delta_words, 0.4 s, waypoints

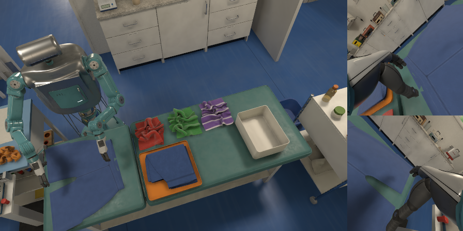R -906 1420 505, 0 100 0, 35 0 -94, 96, tips 14 -35 109, 21 128 108, 4 128 110. L -545 1420 635, 0 100 0, -35 0 94, 79, tips 15 0 124, 21 -94 125, 4 -94 125. Base. Camera 2253, -6 84 54, 100 7 0

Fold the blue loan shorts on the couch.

R down 15 near 4t501503503i500496503m500497503 L down 13 near 3t500500500i500500500m500500500 B500500500
